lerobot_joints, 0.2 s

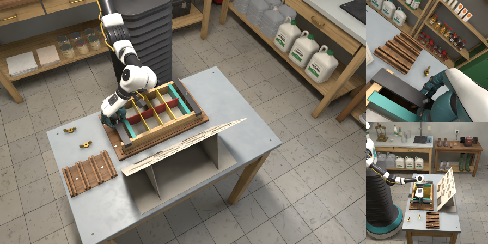R joints 42 11 58 -30 -99 87, 543 -439 84, 1 -1 -100, -15 -99 1, 24, tips 15 26 125, 24 64 126, 7 65 125, -10 43 56, -22 42 51. Torso joints 391. Base. Camera 1154 -609 970, -43 36 -83, 60 80 4
{"j1.pos": 42.3, "j2.pos": 11.1, "j3.pos": 57.8, "j4.pos": -29.8, "j5.pos": -99.0, "j6.pos": 86.5, "grip.pos": 25, "thumb_x.pos": 14.6, "thumb_y.pos": 25.8, "thumb_z.pos": 124.5, "index_x.pos": 24.4, "index_y.pos": 64.1, "index_z.pos": 126.4, "middle_x.pos": 7.1, "middle_y.pos": 65.0, "middle_z.pos": 125.5, "ring_x.pos": -9.9, "ring_y.pos": 43.1, "ring_z.pos": 55.6, "little_x.pos": -21.8, "little_y.pos": 41.7, "little_z.pos": 50.6, "t1.pos": 391.5, "forward.pos": 0.0, "left.pos": 0.0, "turn_left.pos": 0.0}

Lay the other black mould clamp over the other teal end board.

{"j1.pos": 42.3, "j2.pos": 11.1, "j3.pos": 57.7, "j4.pos": -29.8, "j5.pos": -99.0, "j6.pos": 86.5, "grip.pos": 31, "thumb_x.pos": 14.6, "thumb_y.pos": 21.8, "thumb_z.pos": 124.5, "index_x.pos": 24.4, "index_y.pos": 68.1, "index_z.pos": 126.4, "middle_x.pos": 7.1, "middle_y.pos": 70.0, "middle_z.pos": 125.5, "ring_x.pos": -10.3, "ring_y.pos": 42.5, "ring_z.pos": 55.9, "little_x.pos": -21.1, "little_y.pos": 40.8, "little_z.pos": 51.2, "t1.pos": 391.4, "forward.pos": 0.0, "left.pos": 0.0, "turn_left.pos": 0.0}
